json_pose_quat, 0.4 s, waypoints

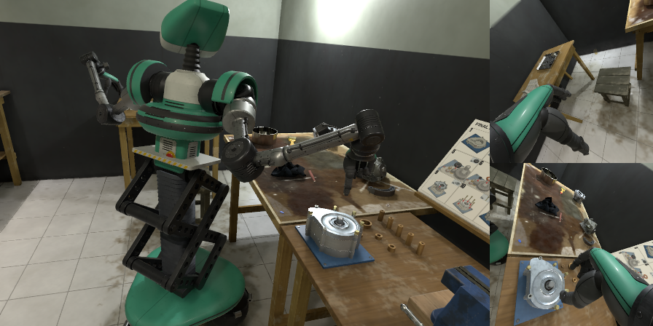R -38 -633 213, 1 0 -100, 98 18 1, 32, tips 15 14 125, 15 79 126, 6 44 74, -10 40 66, -22 39 60. L 241 677 226, 0 0 -100, -100 0 0, 96, tips 15 12 123, 21 -106 124, 4 -106 125, -13 -107 122, -28 -104 102. Base. Camera -838 -746 581, 81 44 -39, 50 -86 6
{"right": {"position": [-0.038, -0.633, 0.213], "rotation": [0.002, 0.639, 0.769, 0.002], "gripper": 0.032, "thumb": [0.015, 0.014, 0.125], "index": [0.015, 0.079, 0.126], "middle": [0.006, 0.044, 0.074], "ring": [-0.010, 0.040, 0.066], "little": [-0.022, 0.039, 0.060]}, "left": {"position": [0.241, 0.677, 0.226], "rotation": [0.001, -0.708, 0.707, -0.002], "gripper": 0.096, "thumb": [0.015, 0.012, 0.123], "index": [0.021, -0.106, 0.124], "middle": [0.004, -0.106, 0.125], "ring": [-0.013, -0.107, 0.122], "little": [-0.028, -0.104, 0.102]}, "base": [0.000, 0.000, 0.000]}

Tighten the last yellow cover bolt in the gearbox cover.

{"done": true}
